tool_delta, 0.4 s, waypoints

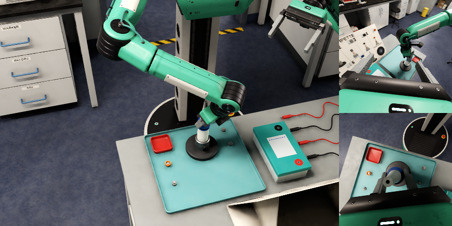R 115 1040 951, -31 88 35, 75 0 66, 42. L 356 769 1026, -56 49 -67, -75 3 66, 110. Camera 1191, 0 73 69, 100 0 0

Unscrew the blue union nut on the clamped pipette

R499500501503500494513 L500500500500500500500
